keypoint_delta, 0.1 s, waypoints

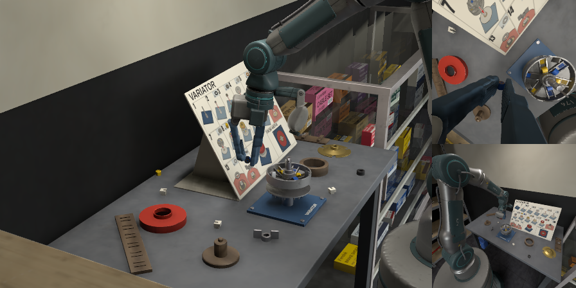R 74 580 1329, -12 99 0, 99 12 -9, 12. Base. Camera 719, 0 38 93, 100 1 0

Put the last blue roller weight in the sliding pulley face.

R544505510500500496491500500 B500500500
